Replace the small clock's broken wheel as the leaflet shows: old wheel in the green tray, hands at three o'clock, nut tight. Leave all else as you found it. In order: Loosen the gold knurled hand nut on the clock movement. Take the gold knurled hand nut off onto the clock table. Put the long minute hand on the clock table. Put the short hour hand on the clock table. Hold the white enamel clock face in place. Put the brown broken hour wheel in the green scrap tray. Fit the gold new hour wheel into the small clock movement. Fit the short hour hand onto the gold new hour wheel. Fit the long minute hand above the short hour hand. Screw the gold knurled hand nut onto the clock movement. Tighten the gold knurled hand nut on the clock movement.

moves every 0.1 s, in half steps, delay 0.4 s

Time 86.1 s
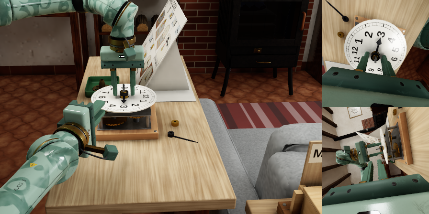C527 R468599443527500596500600500014e428596322 L476608479500600500400500492036e441555542

L529462485500472500500
L551482475500452500500
L571504467500434500500
L579524462501426498500
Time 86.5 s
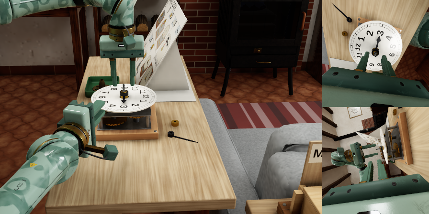C527 R468599443527500596500600500014e428596322 L476600479500600500400500492036e441549542

L578544461501426498500
L572562463501430498500
L565576469499438497500
L551588475499452497500
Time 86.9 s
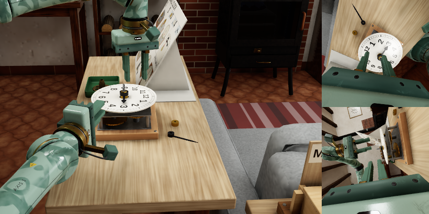C527 R468599443527500596500600500014e428596322 L487596474499600500409499458036e446544533

L536592484501466498500
L519578491502480496500
L506556496500492496500
R497498501 L500530500499498497500
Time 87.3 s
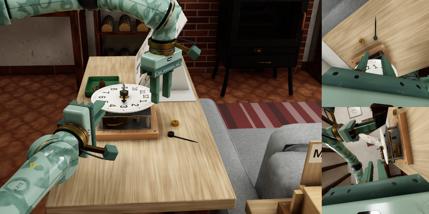C527 R468599442527500596500600500014e428596322 L503608466499600500442499418036e453549517

hold
L500500500
hold
L500500500
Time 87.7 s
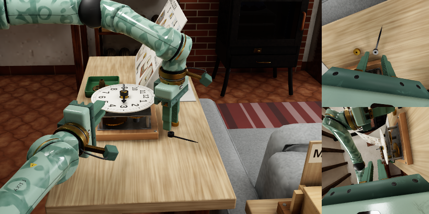C527 R468599442527500596500600500014e428596322 L509625463499600500457500410036e455559510

L500510500
L498520499500502500500
L498522499
L501520498498502499500
L501510498
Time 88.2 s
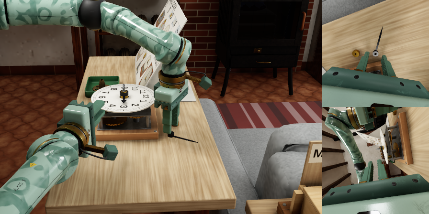C527 R468599443527500596500600500014e428596322 L509626464500600500457500410036e455559510

hold
hold
L499500502500500500464
hold
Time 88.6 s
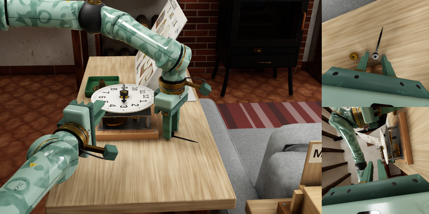C527 R468599443527500596500600500014e428596322 L509631463500600500456500410036e455562509

hold
L498498499
L498496499
L498488499
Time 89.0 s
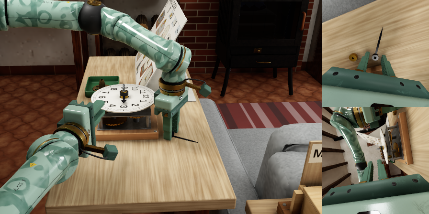C527 R468599443527500596500600500014e428596322 L509631463500600499456499410019e455563509

L497476501
L497450503500498500500
L491426505500494500500
L478412510500490500500
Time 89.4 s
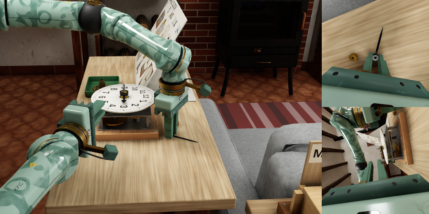C527 R468599443527500596500600500014e428596322 L509631463500600499456499410016e455563509

L465412514500486500500
L452418522502478501500
L440428530501472503500
L427442534499468502500
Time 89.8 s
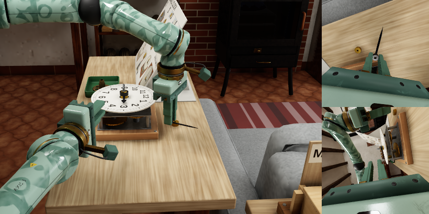C527 R468599443527500596500600500014e428596322 L508618464501600499459500409016e454557512

L421454538499464502500
L419470537501462503500
L422486535501464503500
L441500528501474503500
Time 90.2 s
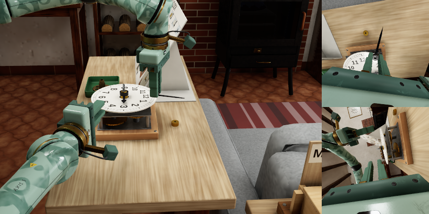C527 R468599443527500596500600500014e428596322 L496602470501600500476500403016e450544523

L463510518499484502500
L482510509499492502500
hold
hold
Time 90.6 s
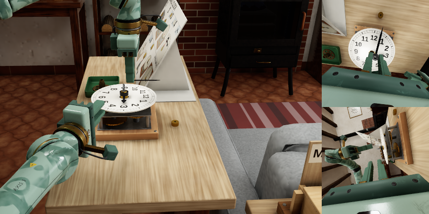C527 R468599443527500596500600500014e428596322 L480597477501600500502500400016e441535536

hold
L498500499
L496502498
L496506498
L498510499
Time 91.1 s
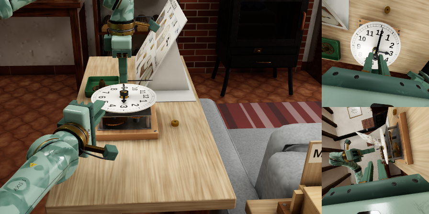C527 R468599443527500596500600500014e428596322 L476598479500600500507500400016e439535540

L500510500
L500508500
L500506500
L498508499
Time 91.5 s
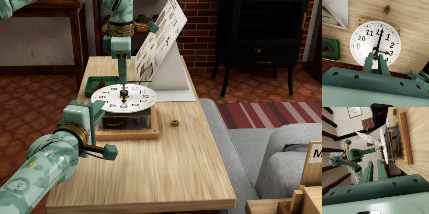C527 R468599443527500596500600500014e428596322 L476599479500600500507500400016e439535540

L498510499
L498510499
L500510500
L499510502
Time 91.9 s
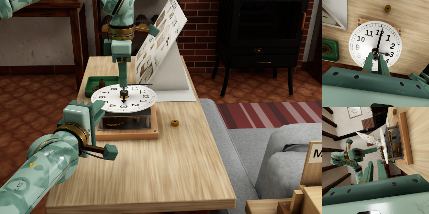C527 R468599443527500596500600500014e428596322 L476601479500600500507500400016e439537540

L498508499
L498506499
L498504499
hold
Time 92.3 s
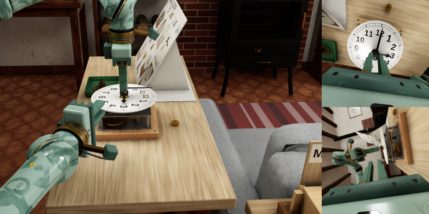C527 R468599443527500596500600500014e428596322 L476604479500600500507500400016e440538540

hold
L498500499500500500520
hold
hold
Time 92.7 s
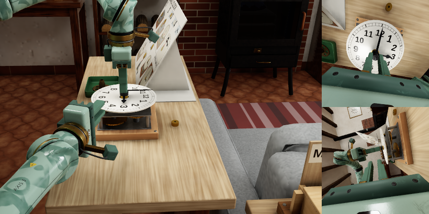C527 R468599443527500596500600500014e428596322 L476605479500600500507500400016e440539540

L499498502
L499496502
L500476500
L503454499
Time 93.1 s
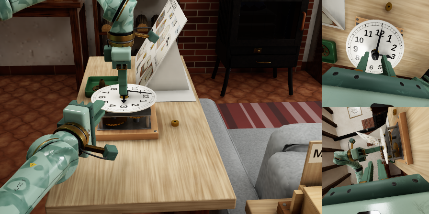C527 R468599443527500596500600500014e428596322 L476605479500600500507500400036e440539540

L513456500
L533474500
L560492499
L582508498
